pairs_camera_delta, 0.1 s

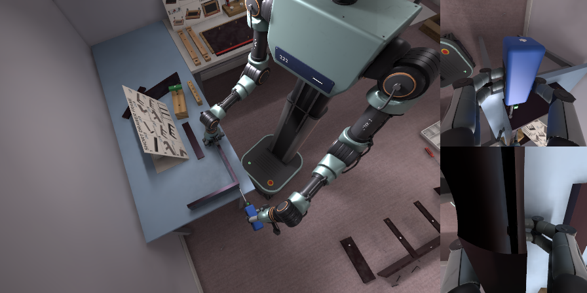R -34 -27 1151, 7 41 91, -91 41 -11, 9, tips 0 -15 129, 12 11 130, -12 11 130. L 155 316 919, -38 33 86, -85 23 -47, 35, tips 0 31 147, 12 -22 143, -12 -22 143. Base. Camera 1043, -7 -41 -91

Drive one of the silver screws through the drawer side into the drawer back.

R: position x=+8 y=+4 z=+19 rotation rx=+1.5 ry=+2.5 rz=-1.3 grip=-9 thumb thumb_x=+0 thumb_y=+22 thumb_z=-17 index index_x=+0 index_y=-20 index_z=-12 middle middle_x=+0 middle_y=-20 middle_z=-12 | L: position x=-6 y=-4 z=+1 rotation rx=-1.1 ry=-2.4 rz=+1.3 grip=-15 thumb thumb_x=+0 thumb_y=-45 thumb_z=-25 index index_x=+0 index_y=+26 index_z=-8 middle middle_x=+0 middle_y=+25 middle_z=-7
